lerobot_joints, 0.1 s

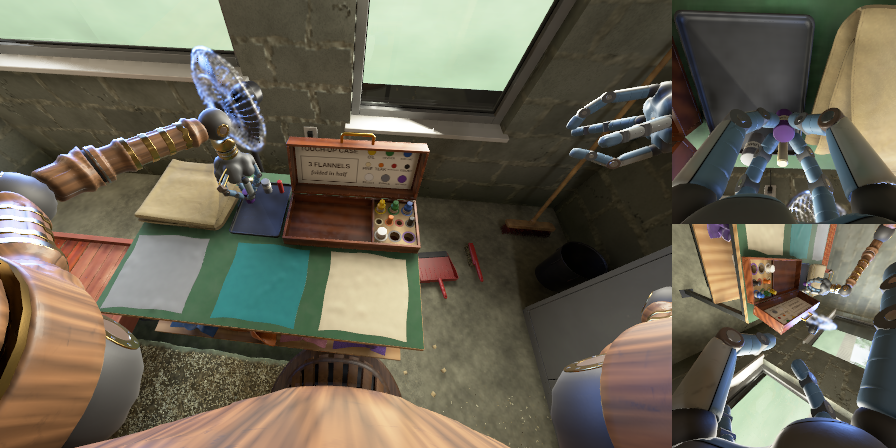R joints 69 57 -37 87 106 -115 -22, 609 -503 1243, 17 81 -56, 67 33 67, 40, tips 0 -30 179, 146 0 157, 0 30 179, -146 0 157. L joints 59 76 -101 96 75 -80 -7, 679 366 900, 0 -1 -100, -70 71 0, 26, tips 0 22 179, 22 0 179, 0 -24 179, -24 0 179. Torso joints 400. Camera 104 2 1630, 53 4 -85, 7 -100 0
{"right_j1.pos": 69.1, "right_j2.pos": 57.3, "right_j3.pos": -36.8, "right_j4.pos": 86.7, "right_j5.pos": 106.5, "right_j6.pos": -115.2, "right_j7.pos": -22.0, "right_grip.pos": 21, "right_thumb_x.pos": 0.0, "right_thumb_y.pos": -30.1, "right_thumb_z.pos": 178.9, "right_index_x.pos": 145.8, "right_index_y.pos": 0.0, "right_index_z.pos": 157.5, "right_middle_x.pos": -0.3, "right_middle_y.pos": 30.0, "right_middle_z.pos": 178.6, "right_ring_x.pos": -145.8, "right_ring_y.pos": 0.0, "right_ring_z.pos": 157.3, "left_j1.pos": 59.4, "left_j2.pos": 76.3, "left_j3.pos": -101.4, "left_j4.pos": 95.5, "left_j5.pos": 75.5, "left_j6.pos": -80.0, "left_j7.pos": -6.8, "left_grip.pos": 14, "left_thumb_x.pos": 0.0, "left_thumb_y.pos": 22.4, "left_thumb_z.pos": 178.9, "left_index_x.pos": 22.5, "left_index_y.pos": -0.3, "left_index_z.pos": 179.0, "left_middle_x.pos": -0.2, "left_middle_y.pos": -23.6, "left_middle_z.pos": 178.6, "left_ring_x.pos": -23.7, "left_ring_y.pos": 0.1, "left_ring_z.pos": 178.5, "t1.pos": 399.5}

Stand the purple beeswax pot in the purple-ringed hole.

{"right_j1.pos": 69.0, "right_j2.pos": 57.4, "right_j3.pos": -36.8, "right_j4.pos": 86.7, "right_j5.pos": 106.5, "right_j6.pos": -115.2, "right_j7.pos": -21.9, "right_grip.pos": 21, "right_thumb_x.pos": 0.0, "right_thumb_y.pos": -30.1, "right_thumb_z.pos": 178.8, "right_index_x.pos": 145.5, "right_index_y.pos": 0.0, "right_index_z.pos": 158.1, "right_middle_x.pos": -0.3, "right_middle_y.pos": 29.8, "right_middle_z.pos": 178.6, "right_ring_x.pos": -145.6, "right_ring_y.pos": 0.0, "right_ring_z.pos": 157.5, "left_j1.pos": 59.5, "left_j2.pos": 78.0, "left_j3.pos": -101.0, "left_j4.pos": 96.5, "left_j5.pos": 77.0, "left_j6.pos": -80.4, "left_j7.pos": -6.3, "left_grip.pos": 6, "left_thumb_x.pos": 0.0, "left_thumb_y.pos": 14.3, "left_thumb_z.pos": 175.1, "left_index_x.pos": 10.3, "left_index_y.pos": -0.4, "left_index_z.pos": 172.8, "left_middle_x.pos": 0.0, "left_middle_y.pos": -11.7, "left_middle_z.pos": 173.0, "left_ring_x.pos": -12.9, "left_ring_y.pos": -0.1, "left_ring_z.pos": 173.5, "t1.pos": 398.5}
